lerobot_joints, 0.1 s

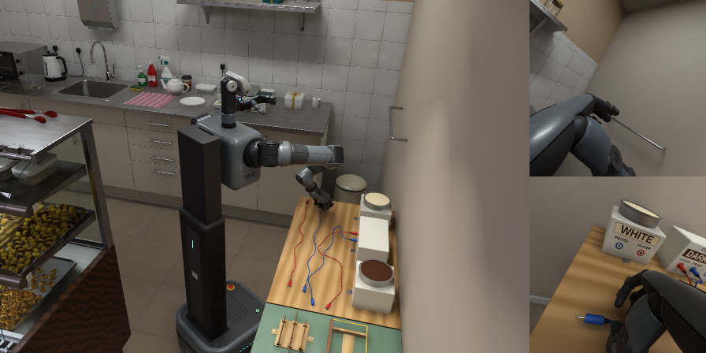R joints 74 46 -105 91 -130 76 -22, 525 -199 18, 23 10 -97, 25 -97 -4, 10, tips 17 28 108, 26 64 109, 6 43 75, -13 40 66. L joints 8 23 28 126 84 -61 29, 548 270 443, 30 -93 -22, -89 -19 -42, 96, tips 17 13 122, 29 -106 123, 6 -107 125, -18 -107 121. Torso joints 726. Base. Camera -1001 -1312 1254, 61 62 -49, 73 -68 3
{"right_j1.pos": 74.4, "right_j2.pos": 46.2, "right_j3.pos": -105.0, "right_j4.pos": 91.2, "right_j5.pos": -129.6, "right_j6.pos": 75.8, "right_j7.pos": -21.5, "right_grip.pos": 10, "right_thumb_x.pos": 17.3, "right_thumb_y.pos": 27.7, "right_thumb_z.pos": 107.9, "right_index_x.pos": 25.5, "right_index_y.pos": 64.3, "right_index_z.pos": 108.9, "right_middle_x.pos": 5.6, "right_middle_y.pos": 43.5, "right_middle_z.pos": 75.0, "right_ring_x.pos": -13.1, "right_ring_y.pos": 40.3, "right_ring_z.pos": 66.4, "left_j1.pos": 7.5, "left_j2.pos": 23.3, "left_j3.pos": 28.1, "left_j4.pos": 125.8, "left_j5.pos": 84.3, "left_j6.pos": -60.9, "left_j7.pos": 29.2, "left_grip.pos": 100, "left_thumb_x.pos": 16.8, "left_thumb_y.pos": 12.6, "left_thumb_z.pos": 122.0, "left_index_x.pos": 29.1, "left_index_y.pos": -106.0, "left_index_z.pos": 123.5, "left_middle_x.pos": 5.6, "left_middle_y.pos": -106.9, "left_middle_z.pos": 124.6, "left_ring_x.pos": -18.0, "left_ring_y.pos": -107.0, "left_ring_z.pos": 121.0, "t1.pos": 726.0, "forward.pos": 0.0, "left.pos": 0.0, "turn_left.pos": 0.0}

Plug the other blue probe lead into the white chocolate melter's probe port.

{"right_j1.pos": 73.0, "right_j2.pos": 44.2, "right_j3.pos": -105.0, "right_j4.pos": 88.3, "right_j5.pos": -130.3, "right_j6.pos": 74.7, "right_j7.pos": -21.6, "right_grip.pos": 5, "right_thumb_x.pos": 17.2, "right_thumb_y.pos": 30.6, "right_thumb_z.pos": 107.9, "right_index_x.pos": 25.5, "right_index_y.pos": 59.3, "right_index_z.pos": 108.9, "right_middle_x.pos": 5.6, "right_middle_y.pos": 43.5, "right_middle_z.pos": 75.1, "right_ring_x.pos": -13.5, "right_ring_y.pos": 40.1, "right_ring_z.pos": 65.7, "left_j1.pos": 7.5, "left_j2.pos": 23.2, "left_j3.pos": 28.1, "left_j4.pos": 125.9, "left_j5.pos": 84.3, "left_j6.pos": -60.9, "left_j7.pos": 29.2, "left_grip.pos": 100, "left_thumb_x.pos": 16.8, "left_thumb_y.pos": 12.6, "left_thumb_z.pos": 122.0, "left_index_x.pos": 29.1, "left_index_y.pos": -105.9, "left_index_z.pos": 123.5, "left_middle_x.pos": 5.6, "left_middle_y.pos": -106.9, "left_middle_z.pos": 124.6, "left_ring_x.pos": -18.0, "left_ring_y.pos": -107.0, "left_ring_z.pos": 121.0, "t1.pos": 726.0, "forward.pos": 0.0, "left.pos": 0.0, "turn_left.pos": 0.0}
